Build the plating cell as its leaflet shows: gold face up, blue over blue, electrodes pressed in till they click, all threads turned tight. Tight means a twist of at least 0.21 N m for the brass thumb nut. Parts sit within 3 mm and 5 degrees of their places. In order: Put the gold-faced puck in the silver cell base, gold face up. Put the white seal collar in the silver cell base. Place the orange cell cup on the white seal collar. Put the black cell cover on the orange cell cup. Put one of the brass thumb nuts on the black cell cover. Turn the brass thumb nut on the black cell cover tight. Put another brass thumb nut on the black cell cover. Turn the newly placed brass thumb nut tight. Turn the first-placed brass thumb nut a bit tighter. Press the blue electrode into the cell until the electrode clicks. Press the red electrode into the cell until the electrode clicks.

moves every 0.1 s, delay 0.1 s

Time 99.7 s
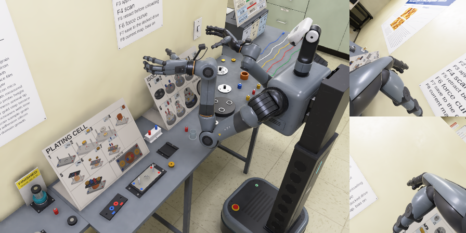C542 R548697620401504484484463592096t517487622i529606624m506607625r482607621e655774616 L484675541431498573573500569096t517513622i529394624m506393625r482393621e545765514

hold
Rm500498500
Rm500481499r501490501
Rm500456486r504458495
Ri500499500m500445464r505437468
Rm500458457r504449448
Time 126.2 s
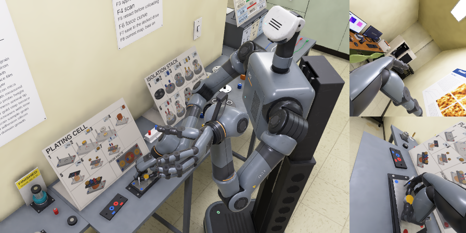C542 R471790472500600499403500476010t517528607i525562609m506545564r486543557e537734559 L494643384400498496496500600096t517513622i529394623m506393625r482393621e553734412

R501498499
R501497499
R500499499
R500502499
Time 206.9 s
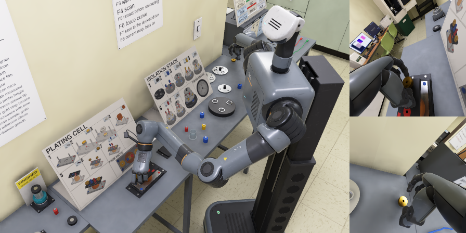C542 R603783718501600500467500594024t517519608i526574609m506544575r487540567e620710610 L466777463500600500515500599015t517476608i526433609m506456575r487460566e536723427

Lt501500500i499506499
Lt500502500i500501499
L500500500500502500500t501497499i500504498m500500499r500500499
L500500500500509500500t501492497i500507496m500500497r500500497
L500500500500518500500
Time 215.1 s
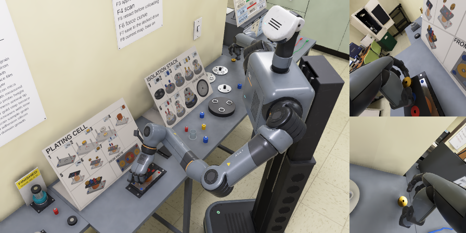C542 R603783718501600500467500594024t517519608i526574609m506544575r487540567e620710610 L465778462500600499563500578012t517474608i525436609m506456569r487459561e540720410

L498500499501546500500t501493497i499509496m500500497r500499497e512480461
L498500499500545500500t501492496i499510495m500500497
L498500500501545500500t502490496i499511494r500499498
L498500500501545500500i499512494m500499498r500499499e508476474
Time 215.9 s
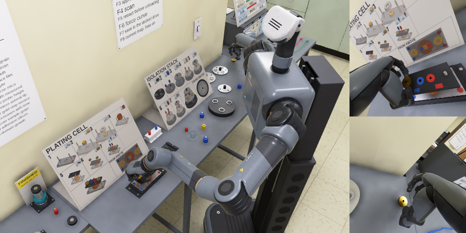C542 R603783718501600500467500594024t517519608i526574609m506544575r487540567e620710610 L464778463501600499588499453011t517473607i525436609m506455563r486457556e544699390

L499500500501533500500
L498500500500529500500
L498500500500527500500
L499500501500528499500e492507511
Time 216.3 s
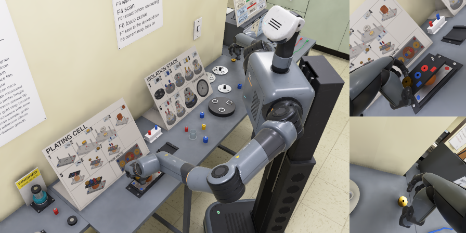C542 R603783718501600500467500594024t517519608i526574609m506544575r487540567e620710610 L463778463500600500556500417011t517473607i525436609m506455563r486457556e536687394

L499500501499533499500
L500500501500539499500
L500500502500543499500
L501500502500545499500
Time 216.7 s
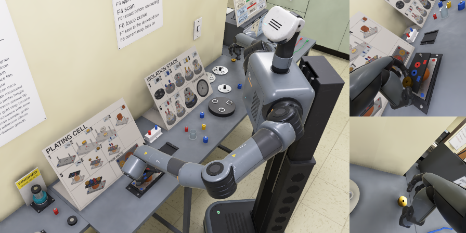C542 R603783718501600501467500594024t517519608i526574609m506544575r487540567e620710610 L463778464500600500507500400011t517473608i526436609m506455563r486457556e532696402

L501500502500545499500
L502500501500545499500
L502500501499538499500
L502500501499528499500
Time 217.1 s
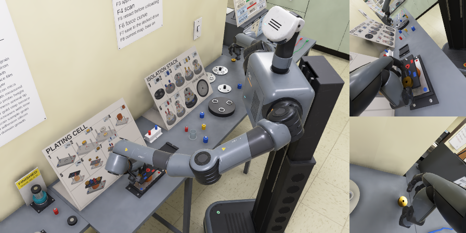C542 R603783718501600501467500594024t517519608i526574609m506544575r487540567e620710610 L464778465500600501443501418011t517473608i525436609m506455563r486457556e524700423

L502500500499516499500
L501500500499506499500
hold
hold
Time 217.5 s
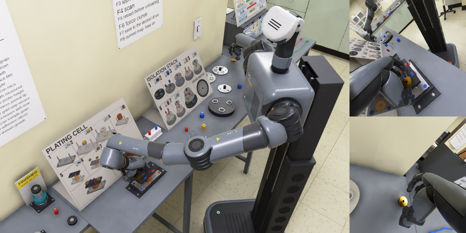C542 R603783718501600500467500594024t517519608i526574609m506544575r487540567e620710610 L464778465501600501428501431011t517473608i525436609m506455563r486457556e523700430

Lt501492497i499510496
Lt501497499i500504499
Lt500501500i500499500
L501500500500498500500t500501500
L500499500500490500500t500502500i500499500e502497484
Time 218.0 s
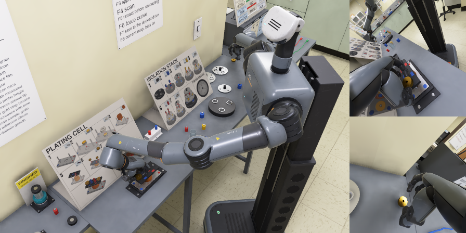C542 R603783718501600500467500594024t517519608i526574609m506544575r487540567e620710610 L464778465501600501429501430014t517475608i526435609m506455563r486457556e523700429

L500498500500481500500t500502500i500498500
L499497499500469500500t500504500i500495500m500500501
L499496498500459500500t500507501i500493500m500501505r500501505e518495447
L499496497500455501500t501505499m500502507r500503506e521491447
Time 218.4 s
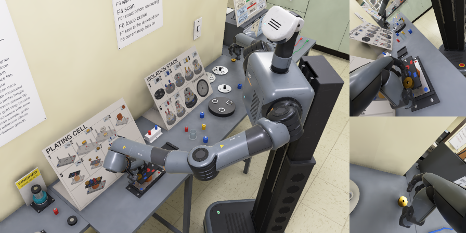C542 R603783718501600500467500594024t517519608i526574609m506544575r487540567e620710610 L463776464501600499474500403022t517481609i526429609m506456566r487458559e527698412

L500498497500455501500t500501499m500501508r500502507e523488453
L500499498501455501500m500500506r500501505
L499499499501457501500t500498500m500499504r500500504e513476473
L499499499501464501500
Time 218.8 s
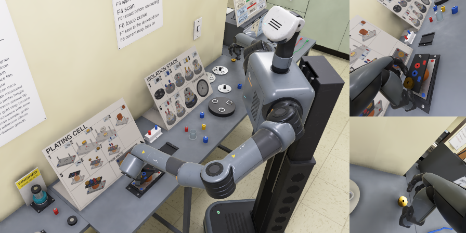C542 R603783718501600500467500594024t517519608i526574609m506544575r487540567e620710610 L463776463501600499532499405023t517481608i526427609m506456573r487460565e535690396

L500499499501472501500m500500501e503475491
L500500499501476500500m500500501
L500500499501477500500
L502501499500474500500
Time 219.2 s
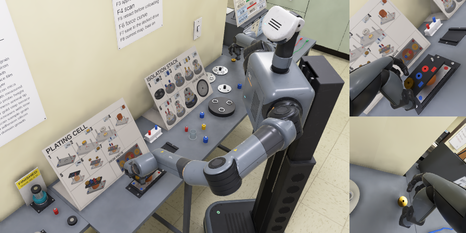C542 R603783718501600500467500594024t517519608i526574609m506544575r487540567e620710610 L463776463501600500566499425022t517480608i526427609m506456575r487460566e537684393

L502501499500470500500
L500500498500467501500e514531494
L500499499500462501500
L500499499500457501500
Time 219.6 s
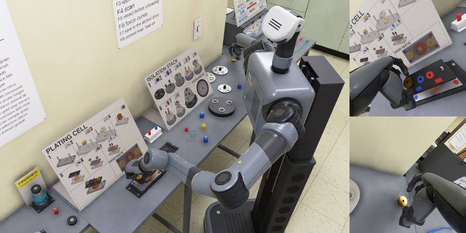C542 R603783718501600500467500594024t517519608i526574609m506544575r487540567e620710610 L464776462502600500594498467022t517480608i526427609m506456575r487460566e543697390

L500500499500455501500e498526514
L501500499500454501500
L501500500499454500500e488521527
L502501500499454500500
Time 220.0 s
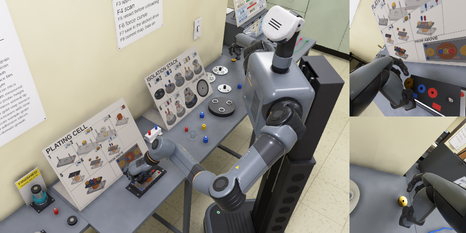C542 R603783718501600500467500594024t517519608i526574609m506544575r487540567e620710610 L464776462500600501594499534022t517480608i526427609m506456575r487460566e540708398

L502501501499454500500
L502501501499454499500e486517539
L502502501499455499500
L502504501499457499500
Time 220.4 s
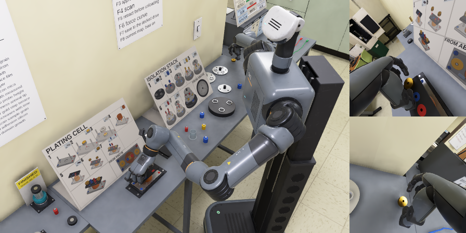C542 R603783718501600501467500594024t517519608i526574609m506544575r487540567e620710610 L465776462499600501550500586022t517480608i526427609m506456575r487460566e535716414

L502505502499465499500
L502504502499475499500
L501502501499487499500
hold
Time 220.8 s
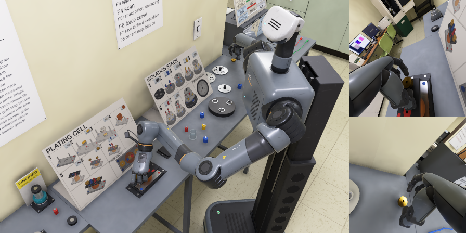C542 R603783718501600500467500594024t517519608i526574609m506544575r487540567e620710610 L466778463500600500513500599022t517480608i526427609m506456575r487460566e534720426

hold
L501500499
hold
Lt500497500i500504500
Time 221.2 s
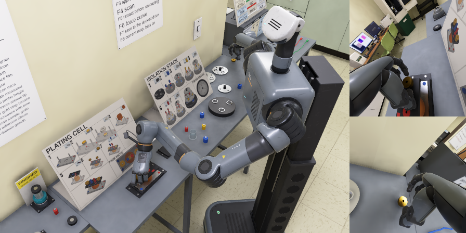C542 R603783718501600500467500594024t517519608i526574609m506544575r487540567e620710610 L466778463501600499513501599022t517480608i526427609m506456575r487460566e534719426

Lt500495500i499505500
L499500500501501500500i499505500
Li499505500
L500499499500501500500t500500499i499505500
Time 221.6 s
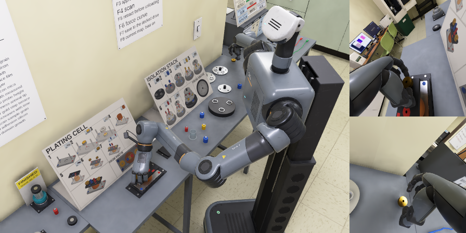C542 R603783718501600500467500594024t517519608i526574609m506544575r487540567e620710610 L465778463501600500514500599015t517476608i526433609m506456575r487460566e534719425

Lt500504500i499505500
Lt500500499i500502498
L500500500500501500500t501494498i500505496m500500498r500500498
L501500501500503500500t501489497i499508495m500500497r500500497e499497496
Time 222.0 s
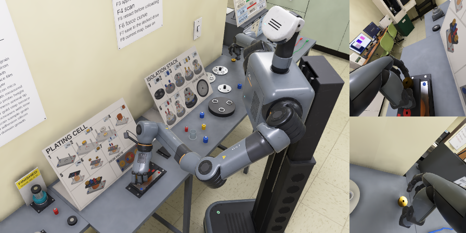C542 R603783718501600500467500594024t517519608i526574609m506544575r487540567e620710610 L465778462501600500515500599014t517476607i526436608m506456574r487460566e534719425

L500500500500510500500t501493498i500506497e500495490
L500499499500519500500t500493498i499508497m500500497r500500497
L500499498500531500500m500500497r500500497
L499500498500541500500i499509497m500500497e507488462
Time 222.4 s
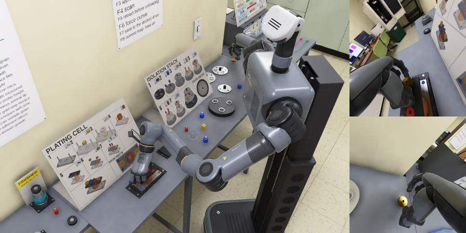C542 R603783718501600500467500594024t517519608i526574609m506544575r487540567e620710610 L465778463501600500543500590012t517474607i526436608m506456570r487460562e535717417

L499500498500545500500t501493497i499510496m500500497r500500497
L499500498501545500500t501491497i499511495m500500497
L498500499501545500500i499512495m500500497r500499497e513479463
L498500499501546500500m500500497
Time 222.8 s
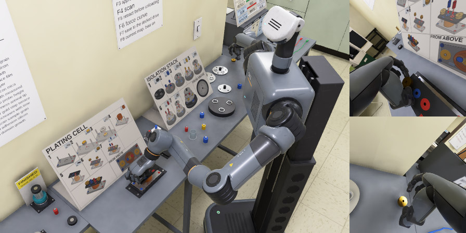C542 R603783718501600500467500594024t517519608i526574609m506544575r487540567e620710610 L464778462501600499590500543011t517474608i525436609m506456567r487460559e539709401

L498500499501546500500i499511495m500500497
L498500499501545500500t502491496m500499498r500499499e509478477
L498500499501545500500
L499501500501544500500e497470490
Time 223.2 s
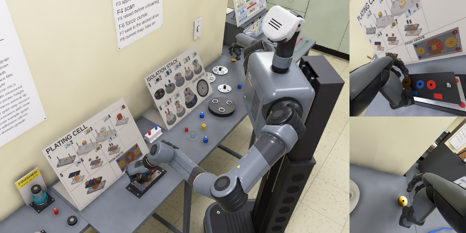C542 R603783718501600500467500594024t517519608i526574609m506544575r487540567e620710610 L464778463501600499597499475011t517473608i525436609m506455564r487458557e543700391

L499500500501540500500
L499500501501535500500
L499501501501531500500e478455516
L498500500500524500500e476458522
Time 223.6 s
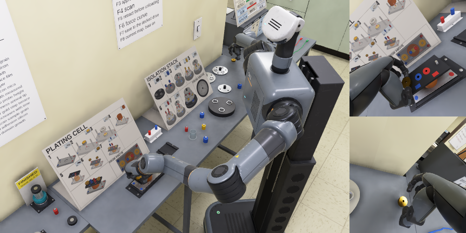C542 R603783718501600500467500594024t517519608i526574609m506544575r487540567e620710610 L464778463501600500569500428011t516473607i525436609m506455564r487458557e536683393

L497499499499518500500e485475517
L498499499499516500500
L498500500500517500500e503518498
L498500501500519499500
